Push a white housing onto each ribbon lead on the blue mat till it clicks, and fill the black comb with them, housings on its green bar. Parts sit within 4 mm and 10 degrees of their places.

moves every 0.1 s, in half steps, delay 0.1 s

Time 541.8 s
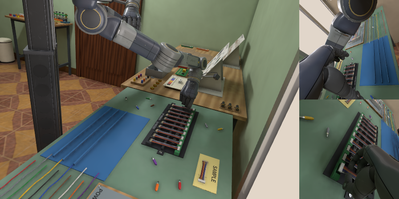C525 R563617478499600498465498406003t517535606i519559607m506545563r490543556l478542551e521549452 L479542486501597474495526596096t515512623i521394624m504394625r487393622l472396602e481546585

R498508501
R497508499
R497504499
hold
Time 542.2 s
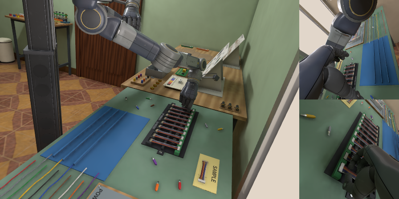C525 R563619478499600498467498406003t517535606i519559607m506545563r490543556l478542551e521550452 L479542486501597474495526596096t515512623i521394624m504394625r487393622l472396602e481546585

hold
Rt501509495i501491495
Rt500503499i500497499
Rt500499500i500501500
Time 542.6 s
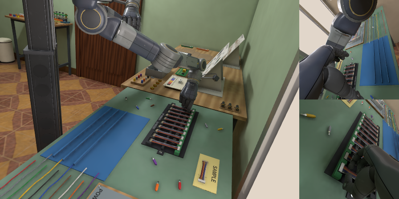C525 R563619478499600498467498406003t517534606i518559607m506545563r490543556l478542551e521550452 L479542486501597474495526596096t515512623i521394624m504394625r487393622l472396602e481546585

Rt500498500i500502500
Rt500496500i500504500
Rt500495500i499505500m500499503r500499502l500499501
Rt500496500m500499507r500497503l501497503
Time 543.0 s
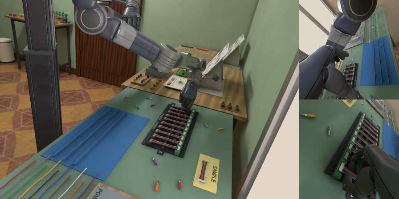C525 R563619478499600498467498406006t517533606i518561607m506545563r490543556l478542551e521550452 L479542486501597474495526596096t515512623i521394624m504394625r487393622l472396602e481546585

Rm500498507r500498506l501498505
Rt501499500i500501500m500500506r500499504
R498496501m500500504r500500503
R498494501m500501503r500500502l500500502
